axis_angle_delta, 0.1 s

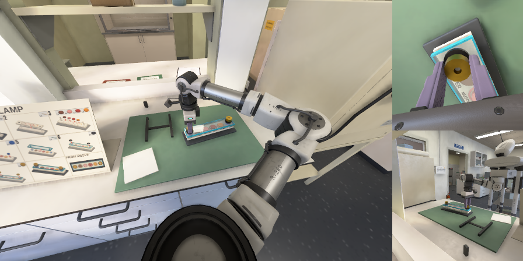R 693 55 81, 0 0 -100, 98 18 0, 30. Base. Head 3 46. Camera 251 4 517, 70 3 -71, 5 -100 0

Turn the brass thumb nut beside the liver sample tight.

position: 0.0 -0.1 0.0; rotation: 0.00 0.00 -1.00 32.5; gripper: 2.1
base: 0.0 0.0 0.0
head: 0.1 0.0
